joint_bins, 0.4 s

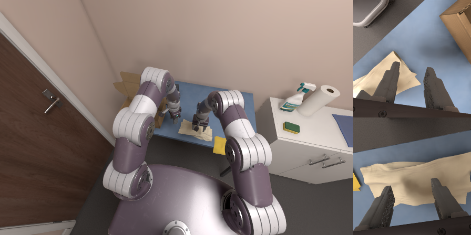R joints -22 59 15 77 0 30 22, 488 -15 886, -1 0 -100, 0 100 0, 61. L joints -4 45 23 84 0 27 -45, 492 156 928, 1 0 -100, 77 64 1, 41. Torso joints 813. Base. Camera 14 18 1678, 55 14 -82, 24 -97 0

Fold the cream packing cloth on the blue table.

131 131 128 125 128 128 125 157 126 135 127 122 128 128 117 111 128 128 128 128
